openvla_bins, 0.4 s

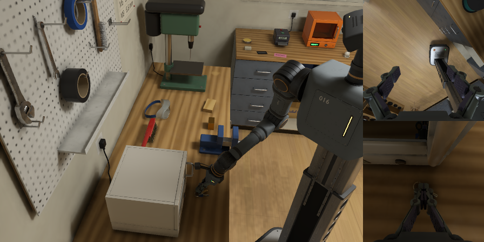R 83 315 1415, -47 65 59, 13 -61 78, 0. L 481 281 676, -1 79 62, -61 -49 62, 106. Camera 1146, 1 -79 -62

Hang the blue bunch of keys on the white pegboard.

147 130 126 128 128 128 0 128 128 128 128 128 128 255
